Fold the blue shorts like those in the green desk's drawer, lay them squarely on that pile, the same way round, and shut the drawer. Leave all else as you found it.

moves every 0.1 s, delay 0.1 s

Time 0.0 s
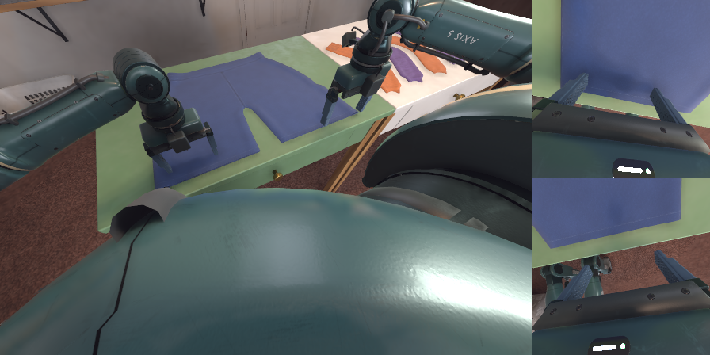C559 R551582346500600500589500546110e614536306 L453596318500600500588500547110e396550269 E472560

hold
L496491497
L490478493
L484469488e485480490
L480467485e481472486
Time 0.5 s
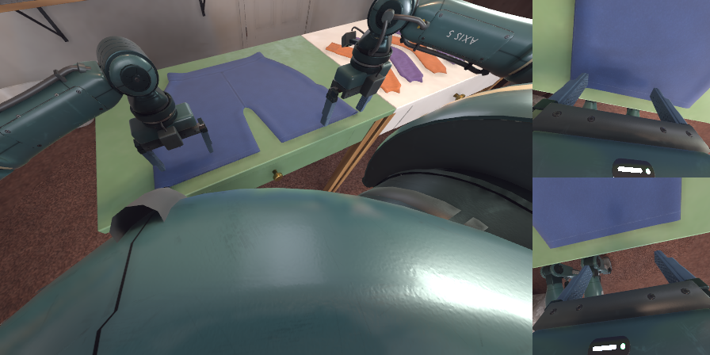C559 R551582346500600500589500546110e614536306 L450590316501600500588500547110e395548268 E472560

L476472481e479476481
L473478478e477477475
Re500501500 L469483474e475479468
L466485471e475485462
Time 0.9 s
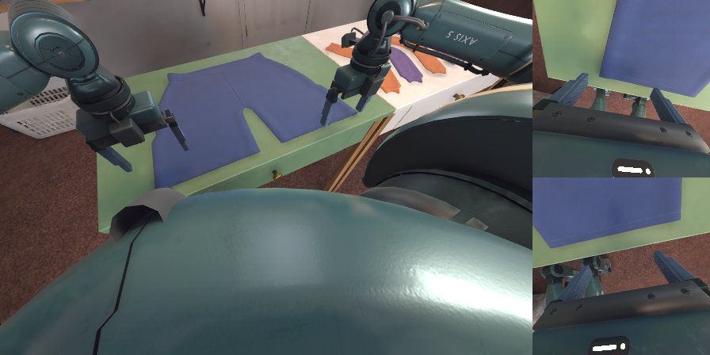C559 R551583346500600500589500546110e614537306 L439579308500600500588500547110e386539260 E472560

L464488468
L463488466
L462491464
L463494465
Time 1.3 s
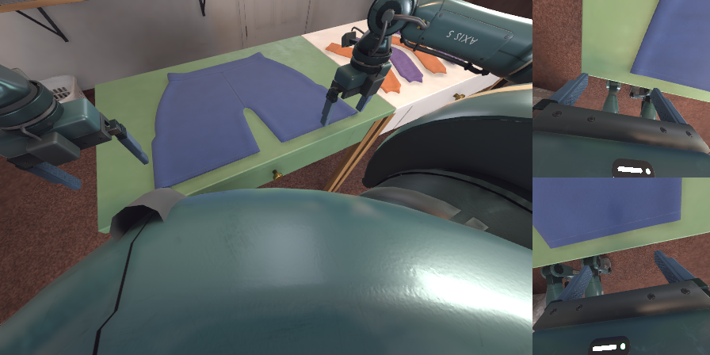C559 R551583346499600500589500546110e614536306 L424574294501600500588499547110e375534242 E472560

L465496466
L468498468
L477499477
L489500490500500501500
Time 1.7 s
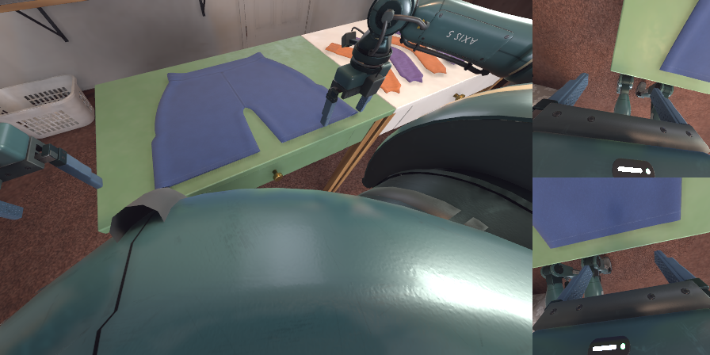C559 R551583346500600500589500546110e614536306 L410572280501600500588499547110e370534221 E472560

hold
hold
L500500500
B497499500
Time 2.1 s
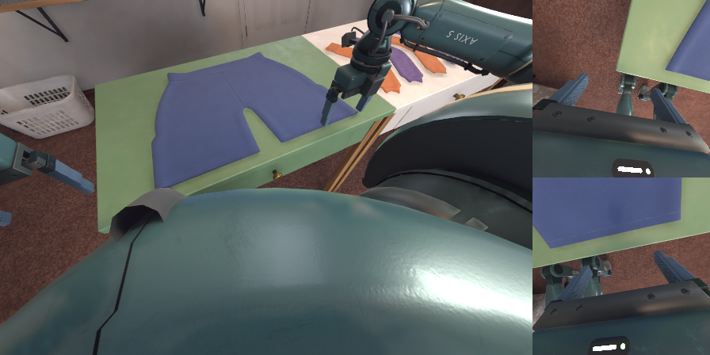C559 R551583346500600500589500546110e614537306 L409572279500600500588500547110e369534217 E472560

B491498500
B481495500
B471493500
B461490500
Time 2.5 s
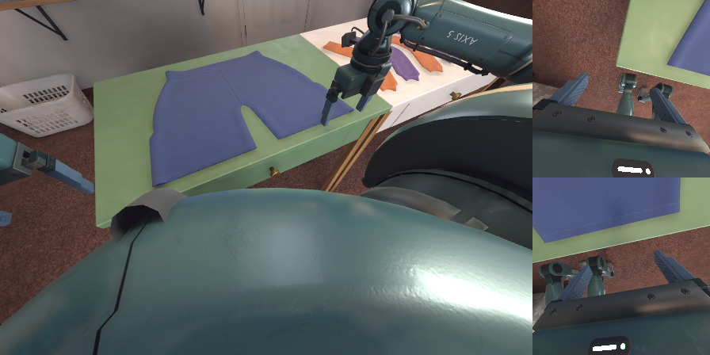C559 R551583346500600500589500546110e613537307 L409572279500600500588500547110e369534218 E472560

B454489500
B447487500
B441485499
B436484499
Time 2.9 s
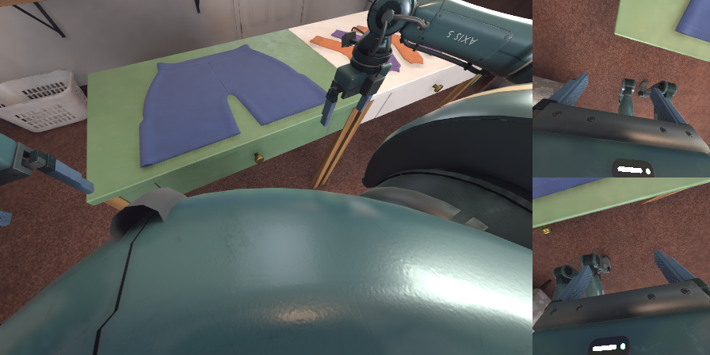C559 R551583346500600500589500546110e612537308 L409572279500600500588500547110e367534220 E472560

B434483500
B432483500
B431483500
B432483499
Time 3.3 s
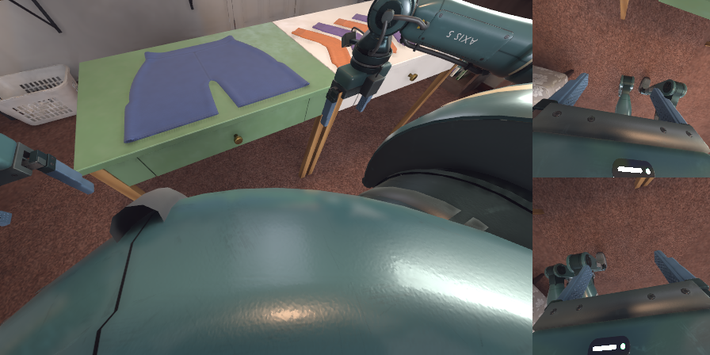C559 R551583346500600500589500546110e612537309 L409572279500600500588500547110e367534220 E472560

B435484500
B440485500
B445486500
B451488499
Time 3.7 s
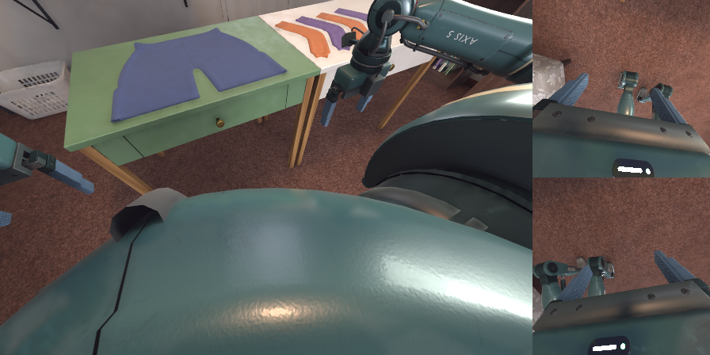C559 R551583346500600501589500546110e612537309 L409572279500600500588500547110e367534220 E472560

B458490499
B467492500
B476494500
B486496500
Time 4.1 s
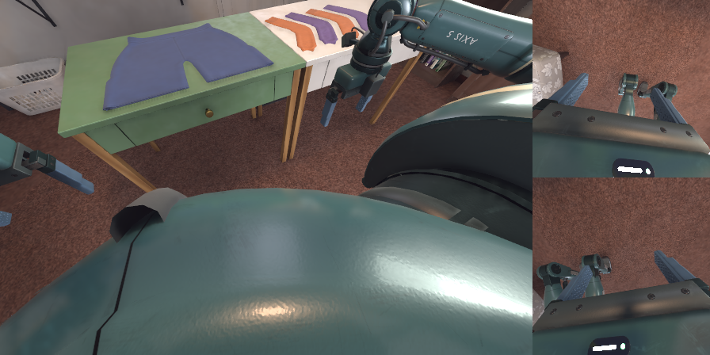C559 R551583346499600501589500546110e613536307 L409572279500600500588500547110e368534218 E472560

hold
hold
hold
hold
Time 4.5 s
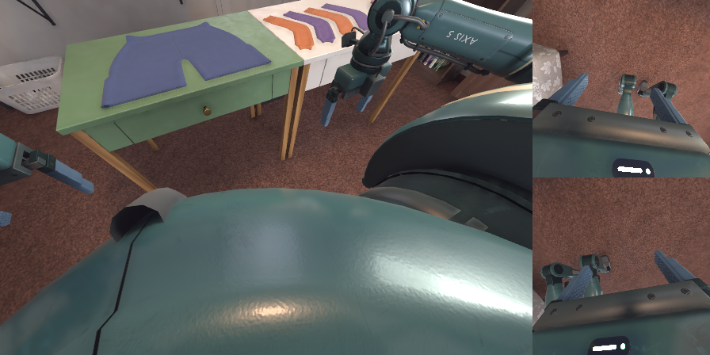C559 R551583346500600500589500546110e614536306 L409572279500600500588500547110e370534217 E472560

hold
E504496
E523480
E550456
E571438
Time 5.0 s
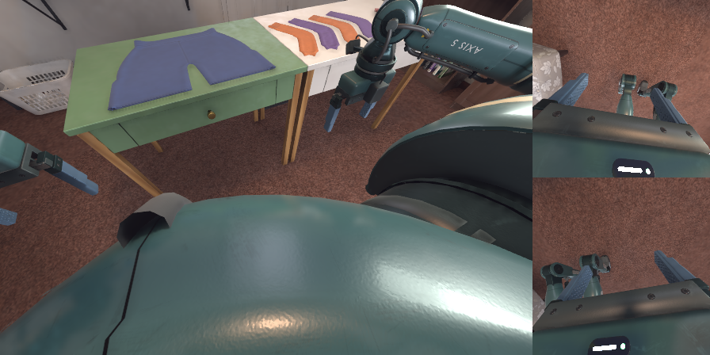C557 R556583343500600500591500542110e617537301 L411573282500600500590500543110e369535222 E475557

E572437
E551456
hold
hold
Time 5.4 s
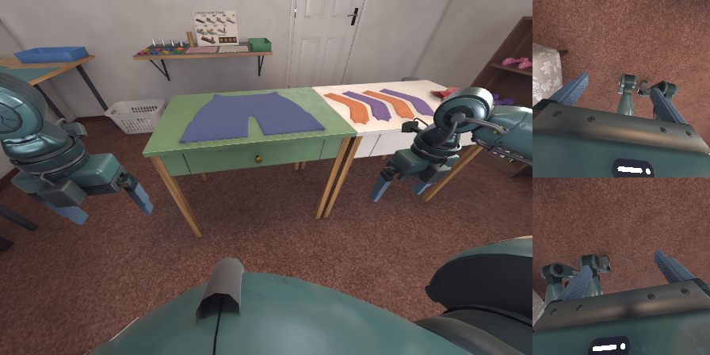C544 R583588321500600501599500517110e631541264 L427577301500600500599500517110e371539255 E490544

hold
hold
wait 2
R489504508503500500500
R477508516507500501496
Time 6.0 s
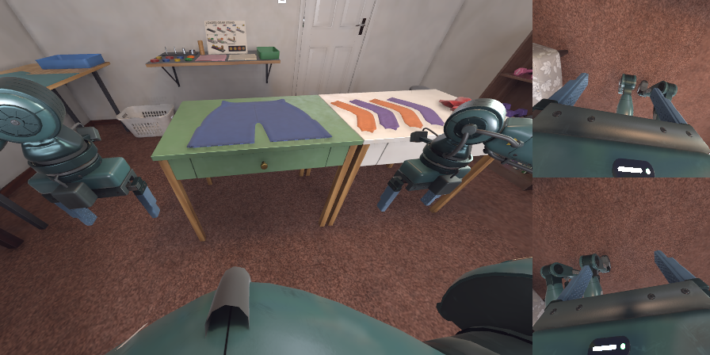C543 R585588320500600501599500515110e631542261 L428577303500600500599500515110e371540257 E491543

R470510521509500502500
R469510522510500501496
R467511524510500501500
R464513527511500502497
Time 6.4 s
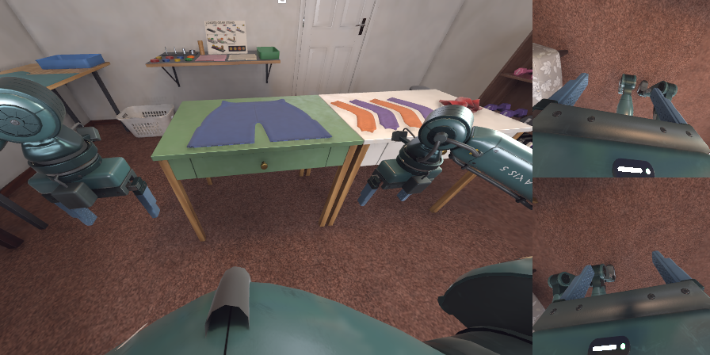C543 R574592327498599512599500515103e626559270 L428577303500600500599500515110e371540257 E491543

R463514529512500502500
R462514529512500502497
R460514531513499502500
R460515532513499502497
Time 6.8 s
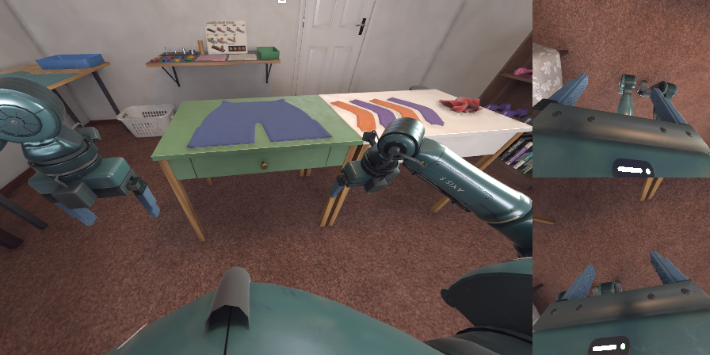C543 R558597339496596528599500515097e616571281 L428577303500600500599500515110e371540257 E491543

R460516533513500502500
R460517534514500502496
R459517534514500502500e468522513
R460517534514500502496e468521511
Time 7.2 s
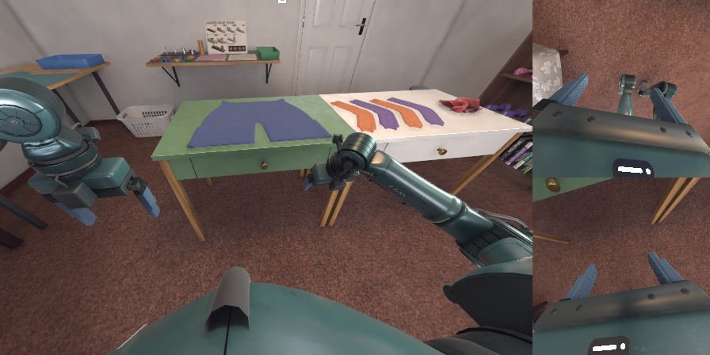C543 R541604353493589545599500515090e604580289 L428577303500600500599500515110e371540257 E491543

R462517534513500502500e469518510
R463517535513500502495e469515509
R465517534512500502500e469513508
R466518532511499502496e472508509
